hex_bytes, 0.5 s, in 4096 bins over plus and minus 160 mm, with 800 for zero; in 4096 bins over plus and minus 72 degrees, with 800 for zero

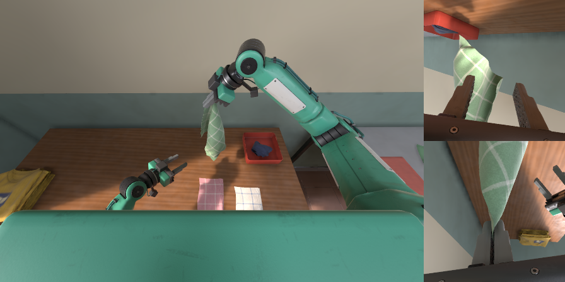R -19 345 413, -56 81 14, 5 21 -98, 2. L -143 577 300, 64 34 69, -73 0 68, 50. Base. Head 0 54. Camera 1538, 0 81 58, 100 0 0

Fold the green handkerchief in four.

800800800800800800FF68008008008008008008B7800800800800800
